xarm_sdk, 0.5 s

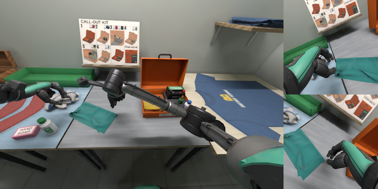R 518 11 912, -4 19 -98, 97 -22 -8, 4, tips 15 37 125, 24 56 126, 6 56 126, -10 40 66, -21 39 60. L 584 249 936, 9 -34 -94, -96 20 -17, 26, tips 15 -26 124, 23 -67 125, 6 -68 125, -10 -40 66, -22 -39 60. Base. Head -16 33. Camera 165 -24 1278, 71 -23 -66, -27 -96 4
right.set_servo_cartesian([517.6, 11.1, 911.7, -175.2, -9.9, 76.2])
right.set_gripper_position(36)
right.move_thumb(15.1, 37.2, 124.6)
right.move_index(23.5, 56.1, 125.7)
right.move_middle(6.2, 56.4, 125.8)
right.move_ring(-9.8, 40.2, 66.0)
right.move_little(-21.2, 39.1, 59.6)
left.set_servo_cartesian([584.4, 248.9, 936.4, -169.8, -18.0, -105.0])
left.set_gripper_position(231)
left.move_thumb(15.0, -26.5, 124.0)
left.move_index(23.4, -67.3, 125.1)
left.move_middle(6.1, -67.9, 125.1)
left.move_ring(-10.3, -40.2, 65.8)
left.move_little(-21.7, -39.3, 59.6)
base.move(0.0, 0.0, 0.0)
head.move(-16.0, 32.7)

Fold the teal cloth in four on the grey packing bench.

right.set_servo_cartesian([539.6, 40.6, 895.4, -177.1, -9.6, 91.7])
right.set_gripper_position(182)
right.move_thumb(15.1, 26.5, 124.6)
right.move_index(23.5, 66.7, 125.7)
right.move_middle(6.2, 67.1, 125.8)
right.move_ring(-9.8, 40.2, 66.3)
right.move_little(-21.0, 39.1, 59.9)
left.set_servo_cartesian([583.8, 248.2, 936.6, -169.8, -18.0, -105.0])
left.set_gripper_position(230)
left.move_thumb(14.9, -26.6, 124.0)
left.move_index(23.3, -67.8, 125.1)
left.move_middle(5.9, -68.3, 125.3)
left.move_ring(-10.3, -40.2, 65.9)
left.move_little(-21.5, -39.3, 59.7)
base.move(0.0, 0.1, 0.0)
head.move(-16.0, 32.6)
